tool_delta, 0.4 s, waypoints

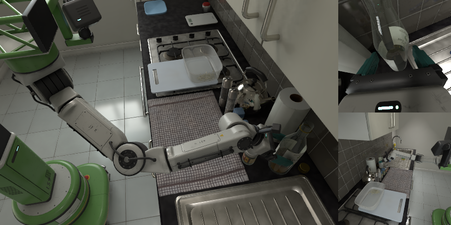R 363 674 380, 86 50 -12, -14 0 -99, 94. Camera 796, -5 76 65, 100 6 0

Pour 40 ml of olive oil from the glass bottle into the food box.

R500500530500500500500
